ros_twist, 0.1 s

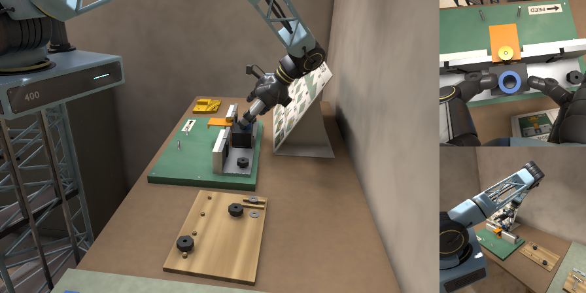R 474 429 111, -60 -13 -79, -21 98 0, 48, tips 0 -36 158, 30 124 158, 0 35 160, -30 119 162. Base. Camera 943 -490 518, -47 77 -44, 86 52 -1

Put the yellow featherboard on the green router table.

twist: {linear: {x: -0.150, y: 0.140, z: 0.092}, angular: {x: 0.05, y: -0.27, z: 0.09}}
gripper: {position: 0.047}
thumb: {thumb_x: 0.000, thumb_y: 0.000, thumb_z: 0.000}
index: {index_x: 0.000, index_y: 0.000, index_z: 0.000}
middle: {middle_x: 0.000, middle_y: 0.000, middle_z: 0.000}
ring: {ring_x: 0.000, ring_y: -0.022, ring_z: 0.019}
cmd_vel: {linear: {x: 0.000, y: 0.000}, angular: {z: 0.00}}
